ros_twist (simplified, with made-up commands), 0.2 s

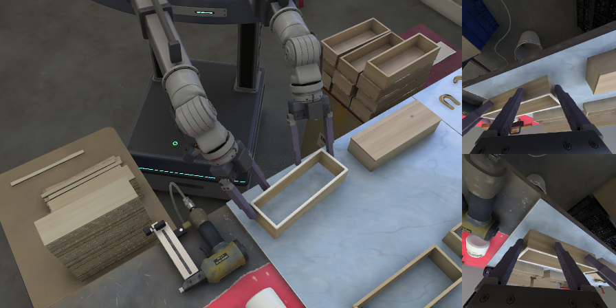R 715 305 302, 16 55 -82, -97 25 -2, 66. L 581 417 302, 51 25 -82, -42 91 2, 67. Camera 1214 327 1113, -60 -10 -80, -16 99 0

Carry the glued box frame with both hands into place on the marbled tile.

right_twist: {linear: {x: -0.009, y: 0.011, z: 0.002}, angular: {x: 0.05, y: 0.05, z: 0.03}}
right_gripper: {position: 0.063}
left_twist: {linear: {x: 0.000, y: 0.000, z: 0.000}, angular: {x: 0.00, y: 0.00, z: 0.00}}
left_gripper: {position: 0.063}
